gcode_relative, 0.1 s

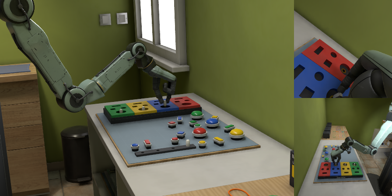R 581 358 83, 1 1 -100, 95 33 1, 2, tips 19 39 149, 22 66 151, 8 54 76, -13 52 68. Base. Camera 678 -1611 572, -9 97 -24, 100 8 -5

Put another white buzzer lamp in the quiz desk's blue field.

G91 G1 X0.1 Y0.1 Z-2.7 A0.0 B0.0 C0.0 S0.0
